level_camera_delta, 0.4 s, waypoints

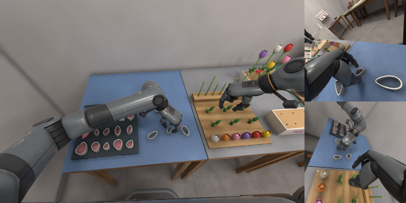R 310 444 320, 0 100 -2, -90 0 43, 19, tips 16 22 124, 26 71 125, 6 44 75, -13 40 67. L 84 586 298, 0 100 0, -91 0 41, 15, tips 17 -24 123, 25 -69 125, 6 -44 75, -13 -40 66. Base. Head -2 52. Camera 617, 0 79 61, 100 0 0

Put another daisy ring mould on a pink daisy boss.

R500500500500500500501t500500500i500500500m500500499r500500500 L500509500500500500499t500500500i500501500m500500500r500500500 B500500500 E499500
